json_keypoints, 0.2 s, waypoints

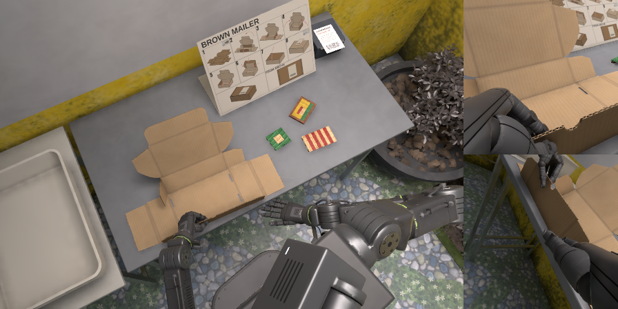R 218 -183 807, -3 8 -100, 87 49 1, 25, tips 47 87 62, 22 120 82, 4 129 85, -15 121 82, -33 103 72. L 387 25 834, -16 -55 -82, -96 30 -1, 0, tips 15 -32 103, 17 -41 105, 2 -41 104, -10 -41 101, -22 -40 91. Base. Camera 145 100 2050, 28 -22 -93, -62 -78 0
{"right": {"points": [221.7, -193.5, 926.6, 198.4, -194.2, 806.8, 237.5, -172.4, 807.4], "thumb": [46.9, 87.4, 62.3], "index": [22.4, 120.2, 81.8], "middle": [4.0, 129.2, 85.2], "ring": [-15.3, 121.5, 82.1], "little": [-33.2, 103.0, 71.9]}, "left": {"points": [406.1, 91.8, 932.5, 377.3, 28.4, 834.3, 396.4, 22.5, 834.5], "thumb": [15.3, -31.8, 103.2], "index": [17.5, -40.8, 104.8], "middle": [2.2, -40.9, 104.0], "ring": [-10.3, -41.0, 100.9], "little": [-22.1, -40.3, 91.3]}, "base": [0.0, 0.0, 0.000]}

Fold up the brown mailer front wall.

{"right": {"points": [223.0, -189.2, 923.8, 200.4, -191.2, 803.9, 239.6, -169.7, 804.5], "thumb": [47.0, 87.4, 62.4], "middle": [3.6, 129.1, 85.0], "little": [-33.3, 102.4, 71.3]}, "left": {"points": [405.7, 90.9, 923.4, 376.2, 28.0, 825.0, 395.3, 22.2, 825.1], "thumb": [18.7, -69.2, 78.7], "index": [15.4, -19.5, 92.1], "middle": [4.2, -31.0, 98.6], "ring": [-9.8, -38.2, 99.5], "little": [-22.5, -39.1, 90.5]}, "base": [-0.1, -0.1, 0.000]}
